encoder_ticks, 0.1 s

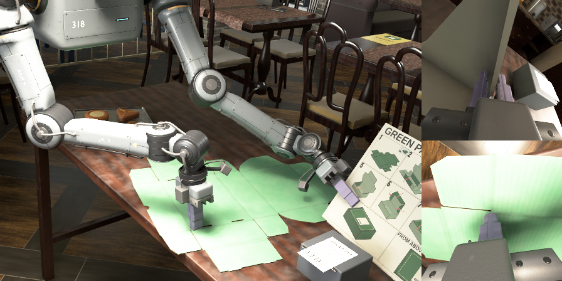R joints 13 -7 -35 82 13 -89 120, 470 20 796, 13 6 -99, -98 14 -12, 0. L joints 36 -5 65 49 -47 -34 -15, 713 355 858, 92 -27 -30, -11 -88 47, 17. Torso joints 469. Base. Camera 1226 -771 1545, -62 66 -43, 70 71 9
2192,1966,1654,2983,2201,1039,3413,0,2454,1991,2788,2607,1514,1656,1880,17,469,0,0,2048

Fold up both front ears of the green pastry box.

2184,1972,1654,2954,2216,1049,3428,0,2465,1961,2766,2620,1617,1709,1848,0,467,0,0,2048
